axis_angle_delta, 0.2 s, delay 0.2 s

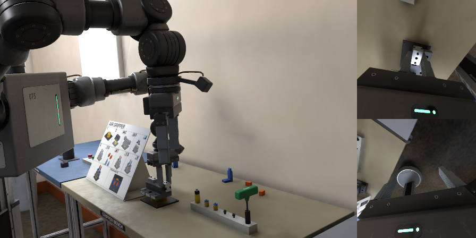R 561 -293 332, 0 0 -100, 0 -100 0, 110. L 429 259 86, 0 0 -100, -71 -70 0, 24. Base. Camera 704 -1038 500, -16 98 -14, 99 15 -7

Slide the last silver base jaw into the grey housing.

right position: 0.0 0.0 0.0
left position: -0.7 0.8 0.1; rotation: 0.87 0.07 -0.48 0.2; gripper: 0.0
base: 0.0 0.0 0.0
